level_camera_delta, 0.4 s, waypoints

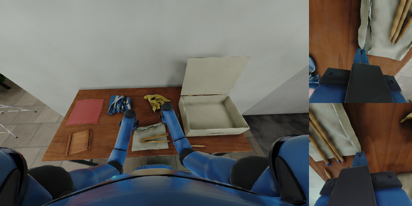R 82 806 392, 0 100 0, -5 0 100, 3. L -163 818 345, 0 100 0, 4 0 -100, 3. Base. Camera 858, 0 80 60, 100 0 0

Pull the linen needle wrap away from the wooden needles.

R499517517500500500501 L496511515500500500502 B500500500
